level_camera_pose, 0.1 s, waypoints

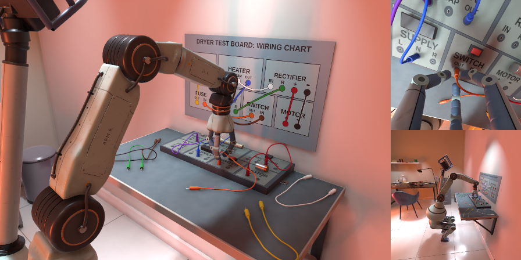R 88 435 895, 0 100 -1, 67 0 -74, 22, tips 0 -19 147, 17 10 146, -16 10 147. Base. Camera 505, 0 36 93, 100 -1 0
R522609474500600499567500426022t500500500i500500500m500500500 B500500500

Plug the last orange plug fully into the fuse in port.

R522607474501600498567498425022t500500499m499500500
